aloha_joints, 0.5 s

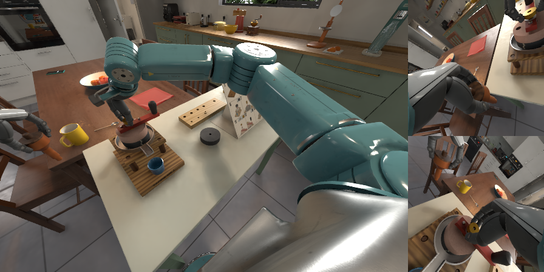R joints 108 23 -89 87 -111 69 -129, 613 -47 202, 0 0 -100, 95 31 0, 27, tips 17 26 124, 21 68 125, 4 68 125. L joints 92 31 -62 65 76 -71 -6, 681 197 193, 0 0 -100, -82 57 0, 46, tips 15 -14 124, 21 -74 125, 4 -75 125. Torso joints 238. Base. Camera 163 -48 494, 57 -41 -71, -59 -81 0
[1.613, 0.544, -1.077, 1.131, 1.332, -1.247, -0.100, 0.48, 0.015, -0.014, 0.124, 0.021, -0.074, 0.125, 0.004, -0.075, 0.125, 1.890, 0.402, -1.555, 1.526, -1.940, 1.210, -2.250, 0.28, 0.017, 0.026, 0.124, 0.021, 0.068, 0.125, 0.004, 0.068, 0.125, 0.238, 0.000, 0.000, 0.000]

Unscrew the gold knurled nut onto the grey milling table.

[1.614, 0.544, -1.077, 1.132, 1.332, -1.247, -0.099, 0.32, 0.017, -0.041, 0.118, 0.020, -0.057, 0.121, 0.004, -0.065, 0.122, 1.934, 0.022, -1.634, 1.138, -2.009, 1.799, -1.289, 0.29, 0.016, 0.026, 0.124, 0.021, 0.069, 0.125, 0.004, 0.070, 0.125, 0.238, 0.000, 0.000, 0.000]
